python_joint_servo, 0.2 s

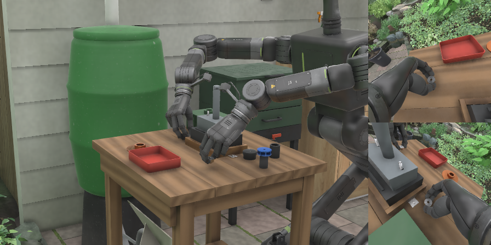R joints 99 49 -102 96 90 -36 29, 562 -132 19, -15 31 -94, 90 43 -1, 19, tips 14 29 124, 24 63 125, 6 64 125, -11 43 56, -22 42 51. L joints 107 38 -111 91 59 -47 93, 650 150 37, 9 -32 -94, -96 -28 0, 18, tips 15 -30 124, 24 -63 125, 6 -64 125, -10 -43 56, -22 -42 51. Torso joints 181. Base. Camera 1423 1340 519, -48 -84 -26, -87 50 1
right.servo_j([1.728, 0.847, -1.788, 1.683, 1.573, -0.630, 0.499])
right.gripper.move(0.019)
right.move_thumb(0.014, 0.029, 0.124)
right.move_index(0.024, 0.063, 0.125)
right.move_middle(0.006, 0.064, 0.125)
right.move_ring(-0.011, 0.043, 0.056)
right.move_little(-0.022, 0.042, 0.051)
left.servo_j([1.871, 0.661, -1.943, 1.581, 1.021, -0.826, 1.627])
left.gripper.move(0.018)
left.move_thumb(0.015, -0.030, 0.124)
left.move_index(0.024, -0.063, 0.125)
left.move_middle(0.006, -0.064, 0.125)
left.move_ring(-0.010, -0.043, 0.056)
left.move_little(-0.022, -0.042, 0.051)
torso.move(0.181)
base.move(0.000, 0.000, 0.000)

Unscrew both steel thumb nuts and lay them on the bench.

right.servo_j([1.726, 0.845, -1.789, 1.682, 1.571, -0.629, 0.499])
right.gripper.move(0.004)
right.move_thumb(0.015, 0.036, 0.123)
right.move_index(0.023, 0.060, 0.124)
right.move_middle(0.006, 0.059, 0.124)
right.move_ring(-0.011, 0.043, 0.055)
right.move_little(-0.021, 0.042, 0.051)
left.servo_j([1.837, 0.665, -1.942, 1.572, 0.990, -0.791, 1.626])
left.gripper.move(0.003)
left.move_thumb(0.015, -0.038, 0.122)
left.move_index(0.023, -0.059, 0.124)
left.move_middle(0.006, -0.061, 0.124)
left.move_little(-0.021, -0.042, 0.051)
